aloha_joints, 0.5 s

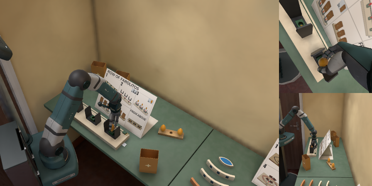R joints -22 34 115 31 -19, 429 155 94, -45 -39 -80, 60 52 -60, 35, tips 15 21 124, 24 71 125, 6 71 125. Torso joints 688. Base. Camera 42 -846 1451, 35 61 -70, 88 -48 2
[-0.387, 0.591, 2.002, 0.548, -0.327, 0.36, 0.015, 0.021, 0.124, 0.024, 0.071, 0.125, 0.006, 0.071, 0.125, 0.688, 0.000, 0.000, 0.000]

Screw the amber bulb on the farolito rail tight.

[-0.313, 0.562, 2.060, 0.519, 0.521, 0.18, 0.016, 0.027, 0.123, 0.024, 0.069, 0.124, 0.007, 0.068, 0.125, 0.688, 0.000, 0.000, 0.000]
